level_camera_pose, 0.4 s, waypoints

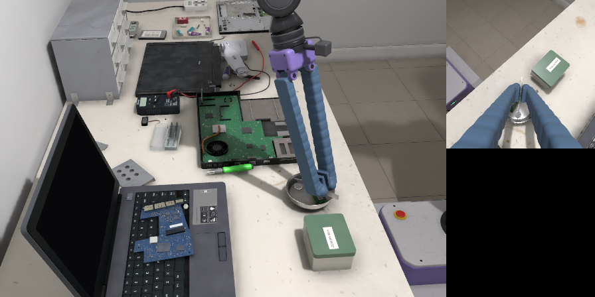R 201 678 731, 25 93 -28, -75 1 -66, 2. Camera 748, -1 62 78, 100 2 0
R550670433525593472425501434002

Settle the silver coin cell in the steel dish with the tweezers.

R548668432531581451415501448000
